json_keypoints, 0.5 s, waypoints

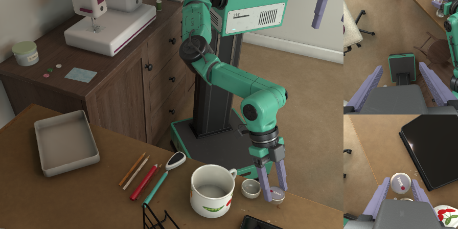R 690 -238 57, 46 12 -88, 26 -97 1, 46. L 476 -16 386, 0 0 -100, 0 -100 0, 80. Camera 1092 -668 774, -70 26 -66, 34 94 0
{"right": {"points": [635.1, -252.1, 162.7, 681.5, -206.0, 56.8, 698.7, -270.1, 57.2]}, "left": {"points": [476.8, -16.2, 506.3, 476.4, -66.0, 386.2, 476.3, 34.0, 386.4]}}

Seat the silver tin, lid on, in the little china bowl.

{"right": {"points": [582.7, -287.4, 173.7, 629.8, -245.5, 67.7, 644.6, -300.1, 67.8]}, "left": {"points": [475.4, -17.1, 506.7, 475.3, -67.0, 386.7, 475.2, 33.0, 386.8]}}
